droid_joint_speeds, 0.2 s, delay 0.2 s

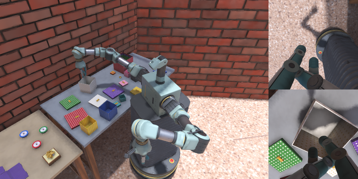R joints 125 61 -122 54 -119 123 -9, 482 -601 996, 0 0 -100, -73 69 0, 30, tips 0 34 130, 13 13 155, -15 8 155. L joints 143 64 -117 96 -119 139 -68, 403 421 1086, 0 0 -100, 69 -72 0, 32, tips 0 -34 130, 16 -14 157, -15 -7 155. Torso joints 257. Base. Camera 637 825 1936, -34 -69 -64, -90 44 -1

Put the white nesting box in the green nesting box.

[-0.23, 0.09, 0.11, 0.11, 0.07, -0.24, 0.18, 0.79, 0.000, 0.000, 0.000, 0.000, 0.000, 0.000, 0.000, 0.000, 0.000, 0.00, 0.00, 0.00, 0.00, 0.00, 0.00, 0.00, 0.77, 0.000, 0.000, 0.000, 0.000, 0.000, 0.000, 0.000, 0.000, 0.000, 0.000, 0.000, 0.000, 0.00]
